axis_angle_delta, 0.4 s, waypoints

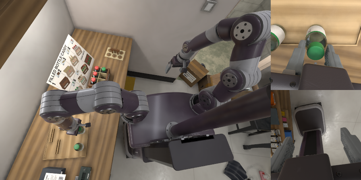R 325 -126 334, 0 0 -100, 0 -100 0, 94. L 53 525 101, 0 0 -100, 97 -25 0, 40. Base. Camera -103 275 1019, 40 -16 -90, -13 -98 12

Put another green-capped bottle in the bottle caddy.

right position: 0.0 0.0 0.0
left position: 0.0 0.0 1.0; gripper: 0.0
base: 0.0 0.0 0.0
